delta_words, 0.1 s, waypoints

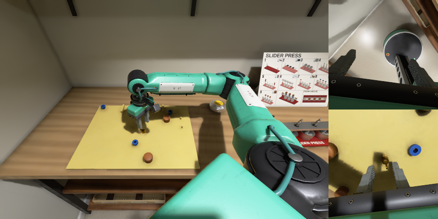R -94 457 422, -1 100 0, -56 0 -83, 37. L -459 200 -61, 0 100 0, 80 0 61, 110. Base. Head -37 42. Camera 528, 0 67 75, 100 0 0

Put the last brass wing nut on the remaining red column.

R left 6 down 7 tipaway 0 L right 0 tipaway 0 B500500500 E501500
